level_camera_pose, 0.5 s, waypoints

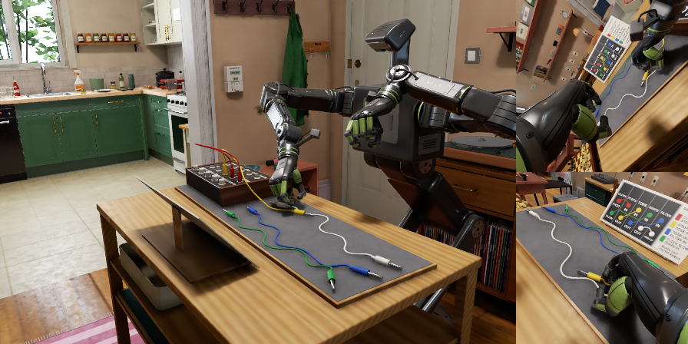R 99 413 1137, 32 91 -25, -60 -1 -80, 13, tips 17 28 106, 18 67 108, 6 44 75, -10 40 66, -22 39 59. L 273 249 1084, -5 94 -34, 92 17 35, 13, tips 17 -27 107, 17 -67 108, 6 -44 74, -10 -40 66, -21 -39 60. Base. Camera 450, -1 27 96, 100 3 0
R525603534532591475440499420013t500500500i500500500m500500500r500500500l500500500 L568562521495594466592517535013t500500500i500500500m500500500r500500500l500500500 B500500500

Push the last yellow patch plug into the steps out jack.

R525608529532591475440499420012r500500499l501500499 L568562521495594466592517534013i500501500m500500501r500499500l501500500 B500501500
